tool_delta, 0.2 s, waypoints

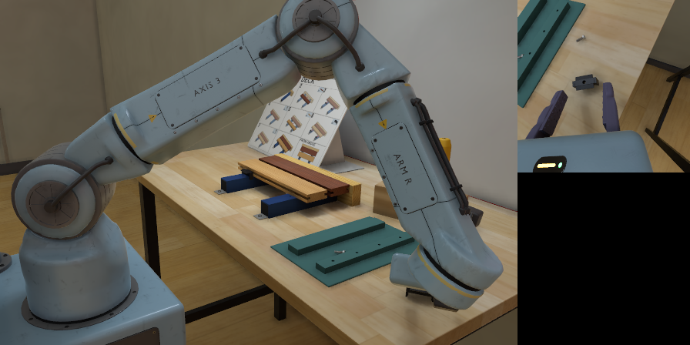R 285 380 622, 31 59 74, 92 -1 -38, 57. Base. Camera 431, 0 31 95, 100 0 0

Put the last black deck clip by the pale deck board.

R497496508 B500500500
